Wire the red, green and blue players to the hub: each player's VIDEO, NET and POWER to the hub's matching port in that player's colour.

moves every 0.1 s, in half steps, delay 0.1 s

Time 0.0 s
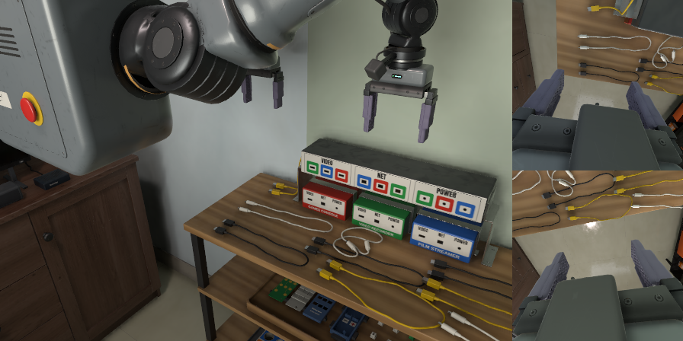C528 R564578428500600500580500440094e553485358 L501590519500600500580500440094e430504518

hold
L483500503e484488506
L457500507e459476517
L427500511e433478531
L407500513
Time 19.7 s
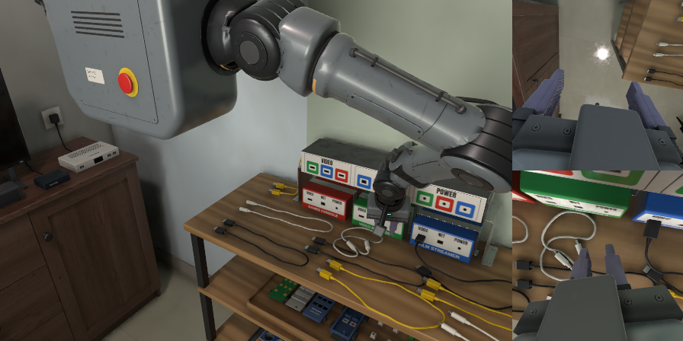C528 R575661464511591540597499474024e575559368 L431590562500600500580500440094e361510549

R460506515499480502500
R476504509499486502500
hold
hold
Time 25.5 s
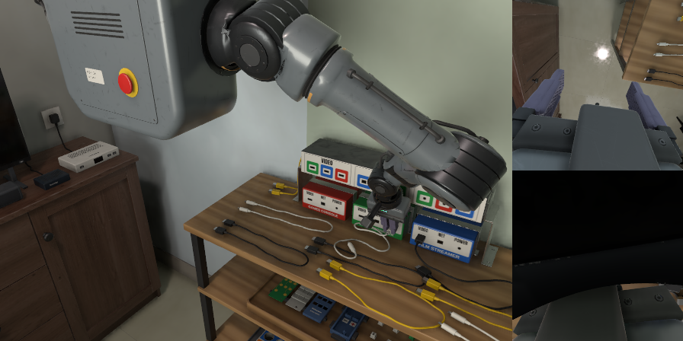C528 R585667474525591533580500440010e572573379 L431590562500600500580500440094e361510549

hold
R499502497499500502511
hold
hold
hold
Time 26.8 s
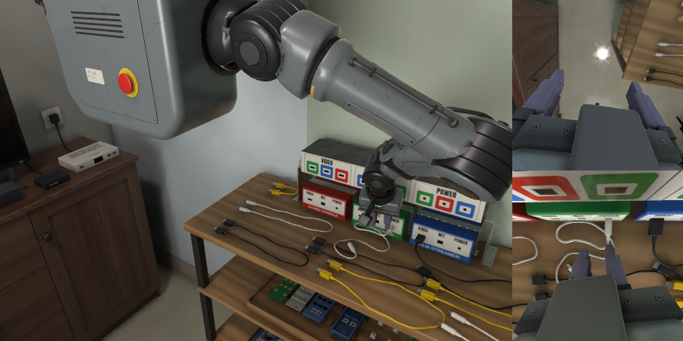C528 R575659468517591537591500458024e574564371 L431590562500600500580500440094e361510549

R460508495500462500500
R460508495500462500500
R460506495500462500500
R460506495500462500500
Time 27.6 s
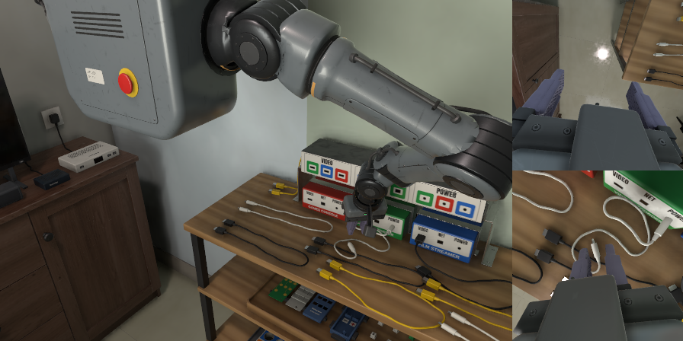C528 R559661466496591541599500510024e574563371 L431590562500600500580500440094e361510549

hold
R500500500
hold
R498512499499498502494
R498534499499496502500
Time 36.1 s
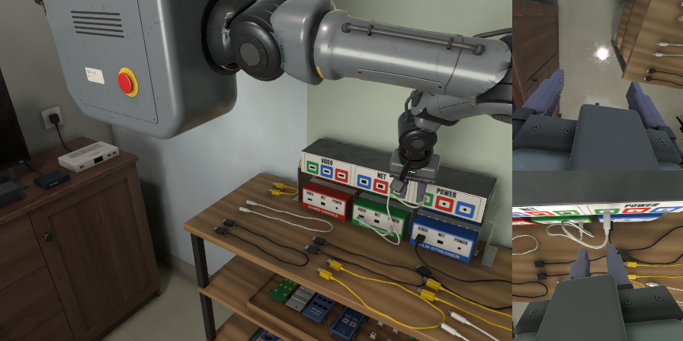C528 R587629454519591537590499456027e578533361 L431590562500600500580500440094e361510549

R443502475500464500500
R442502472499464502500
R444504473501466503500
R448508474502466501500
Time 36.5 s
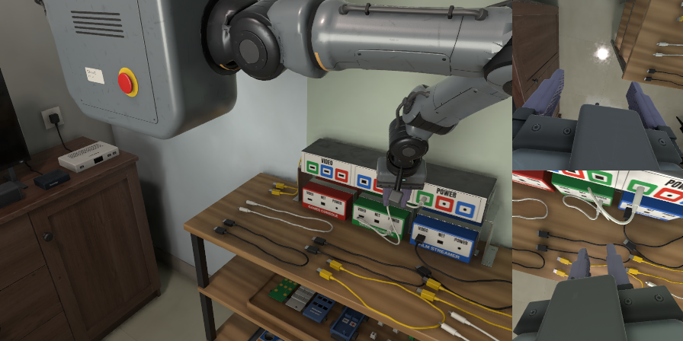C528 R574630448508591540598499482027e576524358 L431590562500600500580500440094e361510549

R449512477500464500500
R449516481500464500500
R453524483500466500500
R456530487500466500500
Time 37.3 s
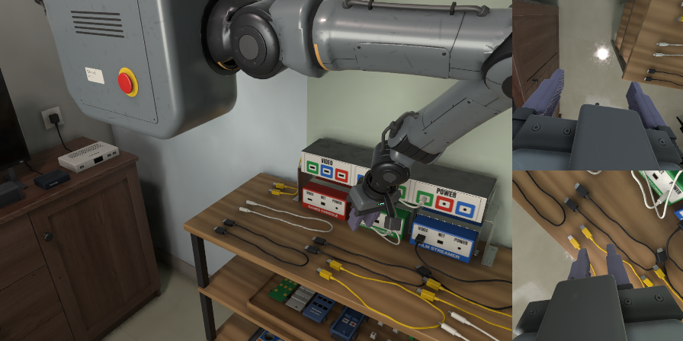C528 R553640441486591539594499535027e576527358 L431590562500600500580500440094e361510549

R463550494500466500500
R463550494497464501500
R465550495498464499500
R467548496500466500500
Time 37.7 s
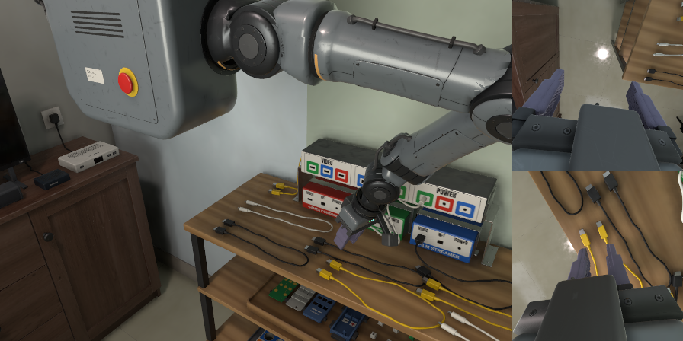C528 R545651439476591533581500558027e576540359 L431590562500600500580500440094e361510549

R469542495500470500500
R477532498500478500500e498534514
R486520498500486500500
hold
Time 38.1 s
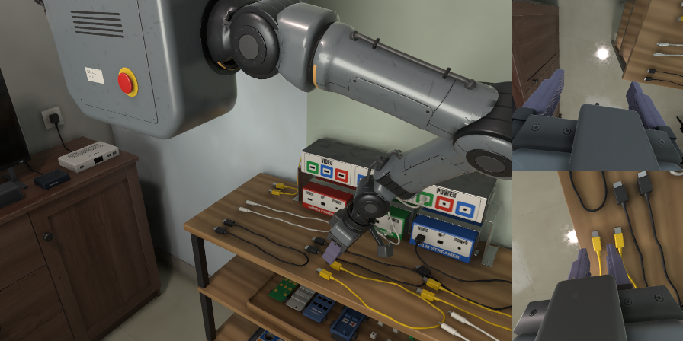C528 R538661439470591527566500575027e575551362 L431590562500600500580500440094e361510549

hold
hold
hold
R498522505498504499500
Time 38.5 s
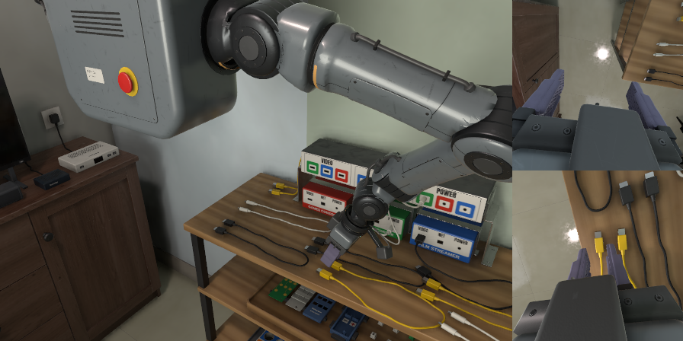C528 R538662438469591526564500577027e575552363 L431590562500600500580500440094e361510549

R494544508498508499500
R490550507500508500500
R495546502500506500500
R499538502500504500500
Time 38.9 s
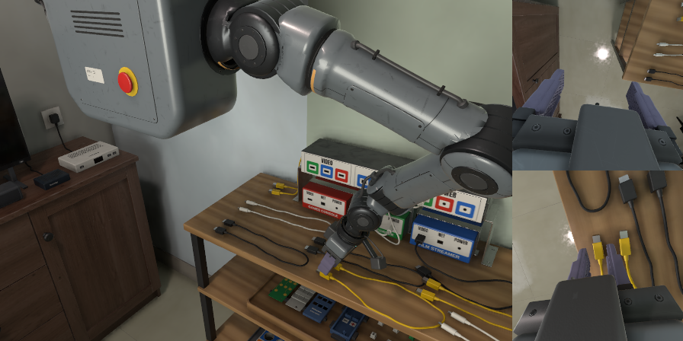C528 R536670440470592527568500573027e573558364 L431590562500600500580500440094e361510549

R501528503
R500516500
hold
hold
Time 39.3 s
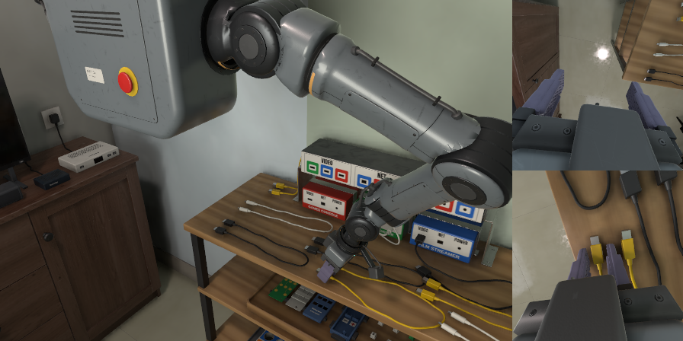C528 R536675440470591528569500573027e571563365 L431590562500600500580500440094e361510549

hold
R500500500500500500473
hold
hold
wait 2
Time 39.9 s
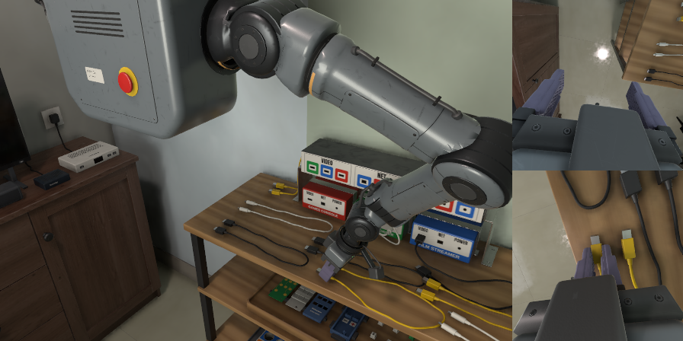C528 R536675440471591528569500573014e571563365 L431590562500600500580500440094e361510549

hold
R500496500
R500474500
R502448501
R506426505500506500500
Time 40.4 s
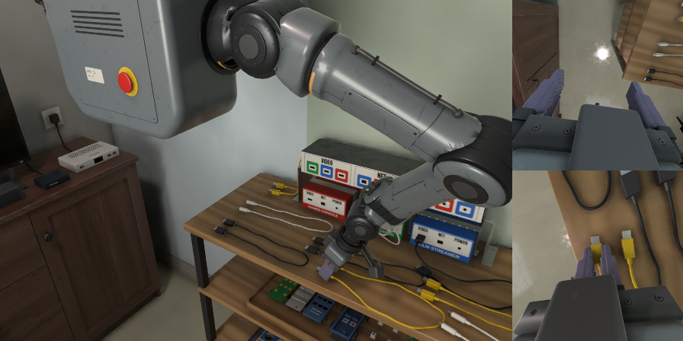C528 R536673440471591528569500573014e572561364 L431590562500600500580500440094e361510549

R512416512500512500500
R517412521500522500500
R524410529500530500500
R527412532500534500500
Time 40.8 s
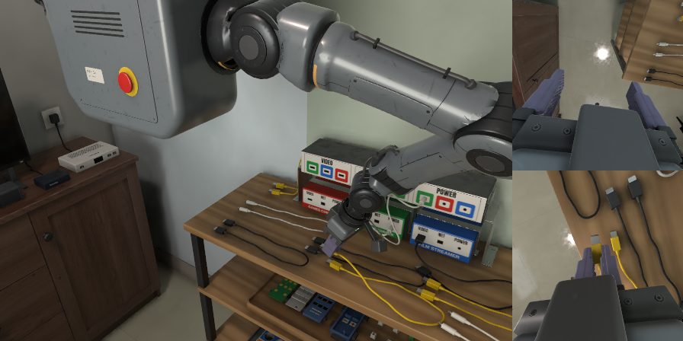C528 R539655442474592530576500566014e575549362 L431590562500600500580500440094e361510549

R529414533499534502500
R529414533501534503500
R531414534502536501500
R530422531500536500500
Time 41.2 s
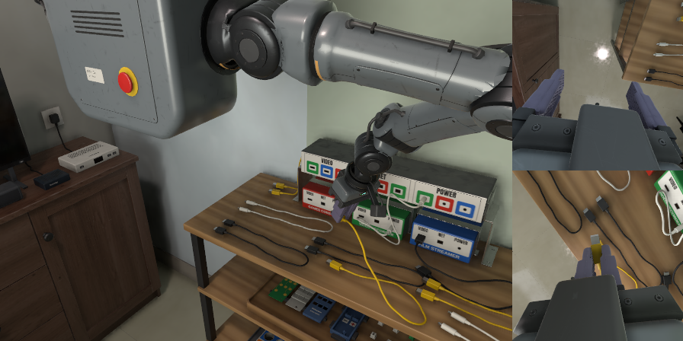C528 R545636449482591536590500544014e577537360 L431590562500600500580500440094e361510549

R530434531500536500500
R532454532500536500500
R532472532500536500500
R529492533500536500500
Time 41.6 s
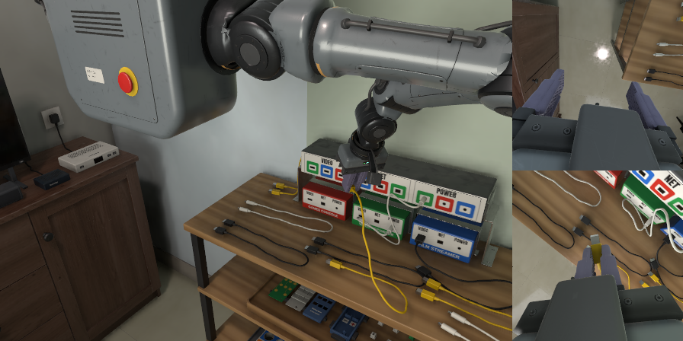C528 R552622456493591540598500518014e578533361 L431590562500600500580500440094e361510549

R530514531500536500500
R530538531500536500500
R531556529500536500500
R531570529500536500500
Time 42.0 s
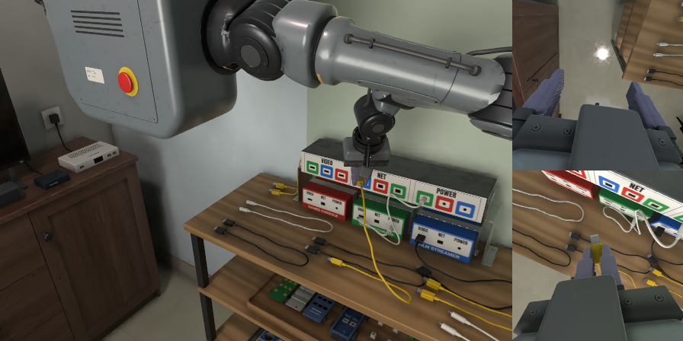C528 R559624463504591540600500491014e579543365 L431590562500600500580500440094e361510549

R529578528498534499500
R529582528499534497500e491566533
R531582529501536498500e488562532
R532582527500536500500
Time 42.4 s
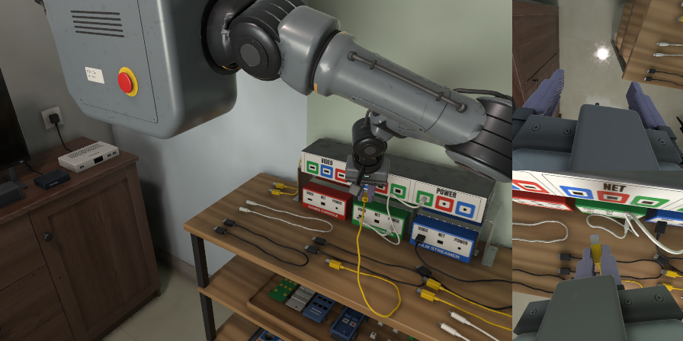C528 R565641470514592537593500464014e577559372 L431590562500600500580500440094e361510549

R529582524500534500500
R523576521501526498500
R516568514501516498500
R509554509
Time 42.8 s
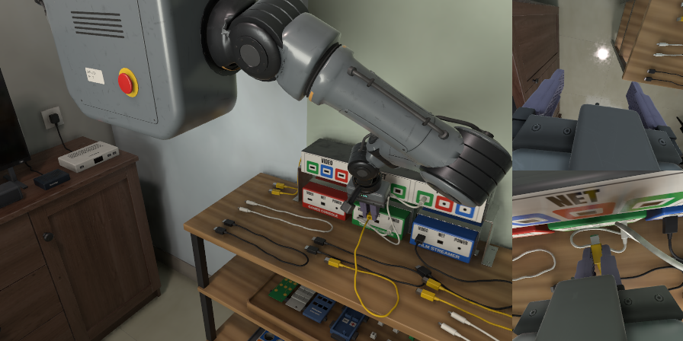C528 R571658475523592533582500443014e573572379 L431590562500600500580500440094e361510549

R505540504500502500500
R502522501
hold
R500500500
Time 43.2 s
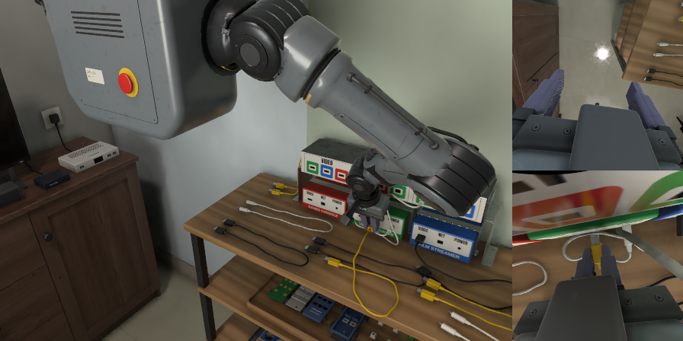C528 R573667477524591532580500440014e570577381 L431590562500600500580500440094e361510549

hold
hold
R504498506502500501500
R508498512
R510498516503500499500
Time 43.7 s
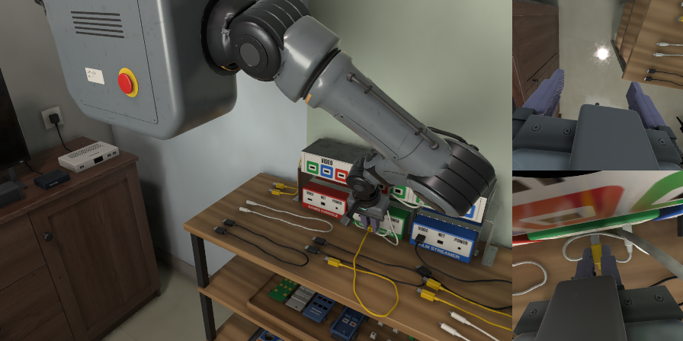C528 R573667477524591533580500440014e570577381 L431590562500600500580500440094e361510549

R510496516
R512494517503500497500
R515492520
R516490523506500496500
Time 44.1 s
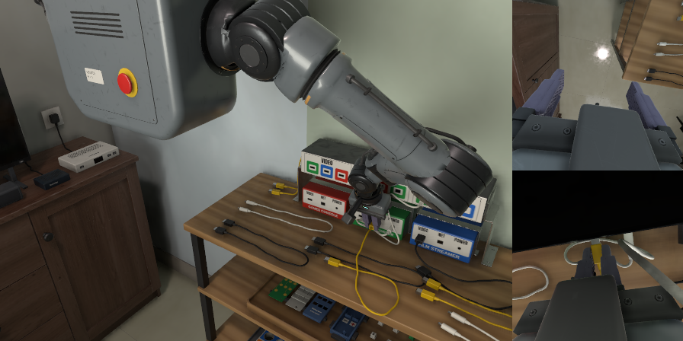C528 R575667479524591533580500440014e570577383 L431590562500600500580500440094e361510549

R519488526
R522488530507502494500
R525486533509502495500
R522486530
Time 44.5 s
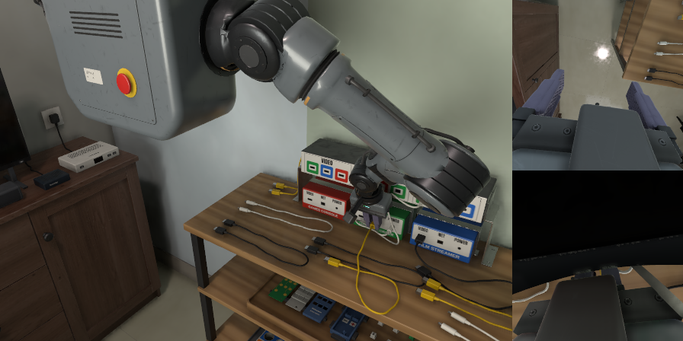C528 R576668480525591533580500440014e570578384 L431591561500600500580500440094e361510549

R521486527
R515490520506502496500
R509492513503502497500
R504496506502500501500
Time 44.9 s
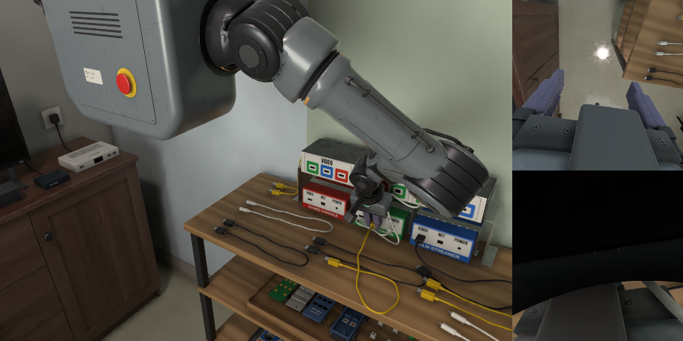C528 R576667480525591533580500440014e570578384 L431591561500600500580500440094e361510549

R500500500501500503500
R498500499500500500500
hold
hold
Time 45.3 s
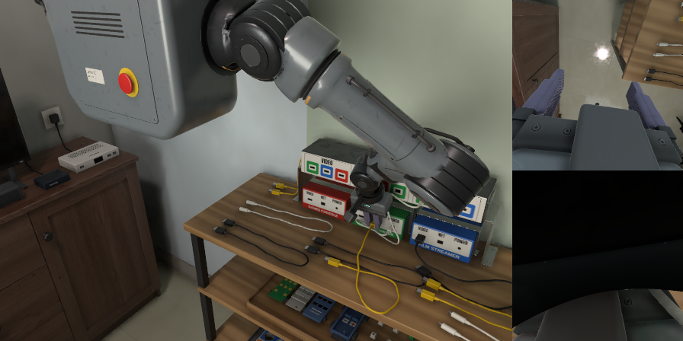C528 R576667480524591533580500440014e570578384 L431590562500600500580500440094e361510549

R498500499500500500510
Re505494502
hold
hold
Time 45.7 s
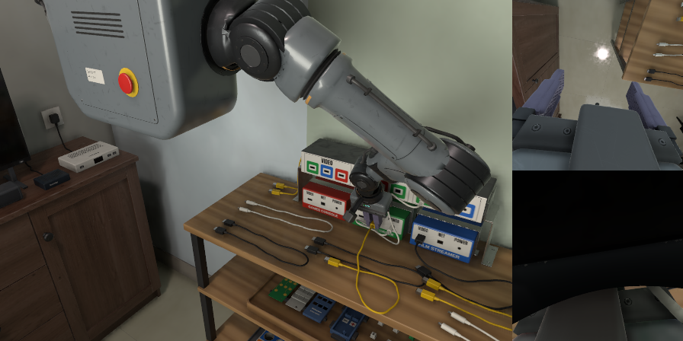C528 R576667480524591533580500440014e570578384 L431590562500600500580500440094e361510549

hold
hold
R501496498
R493476490
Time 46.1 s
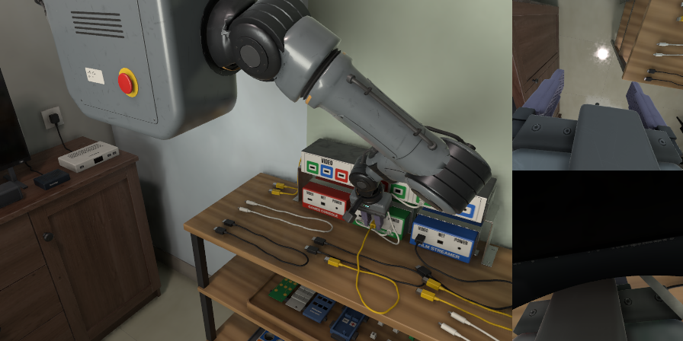C528 R575667480524591533580500440024e571578384 L431590562500600500580500440094e361510549

R485454480500498500503
R479432473500490500500
R477418474500482500500
R478410477500472500500
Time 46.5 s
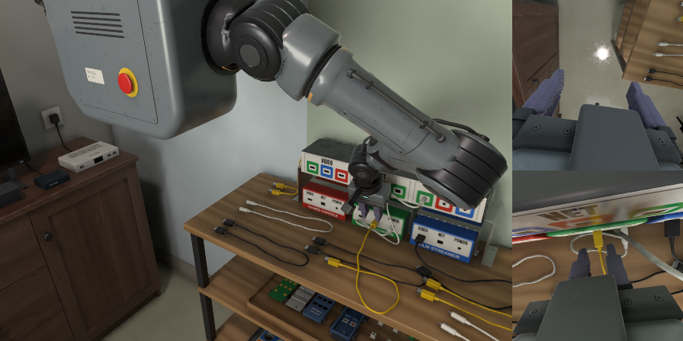C528 R572656476523591534583500444027e573572380 L431590562500600500580500440094e361510549

R480408482500466500500
R480414482500464500500
R479424484499464502500
R479440484499464502500
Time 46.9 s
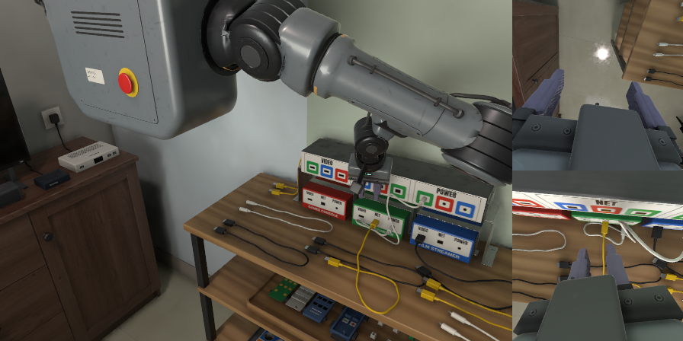C528 R567636471514591539594500466027e577560373 L431590562500600500580500440094e361510549

R479454484500462500500
R480468482500462500500
R480480482500464500500
R480490482500464500500
